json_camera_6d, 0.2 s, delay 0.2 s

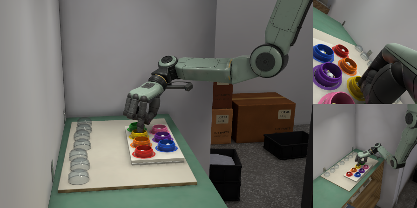R -53 78 1251, -23 97 -8, -50 -19 -85, 0, tips 27 53 96, 23 58 149, 8 53 90, -13 48 80. Base. Camera 464, 1 -96 -27
{"arm": {"position": [-0.053, 0.078, 1.251], "rotation": [0.834, 0.158, -0.529, -0.500, -0.188, -0.845], "gripper": 0.000, "thumb": [0.027, 0.053, 0.096], "index": [0.023, 0.058, 0.149], "middle": [0.008, 0.053, 0.090], "ring": [-0.013, 0.048, 0.080]}, "base": [0.000, 0.000, 0.000]}

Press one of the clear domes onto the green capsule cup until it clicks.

{"arm": {"position": [-0.052, 0.078, 1.252], "rotation": [0.834, 0.157, -0.529, -0.502, -0.186, -0.845], "gripper": 0.000, "thumb": [0.027, 0.053, 0.096], "index": [0.023, 0.057, 0.149], "middle": [0.008, 0.052, 0.090], "ring": [-0.013, 0.048, 0.080]}, "base": [0.000, 0.000, 0.000]}
